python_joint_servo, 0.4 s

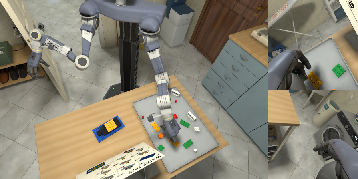R joints -8 64 65 103 -28 -108 -67, 470 -400 1041, 0 0 -100, 100 0 0, 96, tips 15 -12 123, 21 106 124, 4 106 125, -13 107 122, -28 104 102. L joints 50 48 -35 75 4 -86 38, 551 508 961, 0 -1 -100, -58 -81 1, 34, tips 15 -14 110, 15 -81 111, 6 -44 74, -10 -40 66, -22 -39 60. Torso joints 619. Base. Camera 912 404 1845, -55 -18 -82, -36 93 4
right.servo_j([-0.143, 1.115, 1.126, 1.797, -0.492, -1.890, -1.169])
right.gripper.move(0.096)
right.move_thumb(0.015, -0.012, 0.123)
right.move_index(0.021, 0.106, 0.124)
right.move_middle(0.004, 0.106, 0.125)
right.move_ring(-0.013, 0.107, 0.122)
right.move_little(-0.028, 0.104, 0.102)
left.servo_j([0.865, 0.840, -0.605, 1.313, 0.077, -1.504, 0.662])
left.gripper.move(0.034)
left.move_thumb(0.015, -0.014, 0.110)
left.move_index(0.015, -0.081, 0.111)
left.move_middle(0.006, -0.044, 0.074)
left.move_ring(-0.010, -0.040, 0.066)
left.move_little(-0.022, -0.039, 0.060)
torso.move(0.619)
base.move(0.000, 0.000, 0.000)

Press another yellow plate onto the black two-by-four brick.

left.servo_j([0.850, 0.864, -0.564, 1.097, -0.051, -1.424, 0.856])
left.move_thumb(0.015, -0.013, 0.110)
left.move_middle(0.006, -0.044, 0.075)
left.move_ring(-0.010, -0.041, 0.066)
left.move_little(-0.021, -0.039, 0.059)
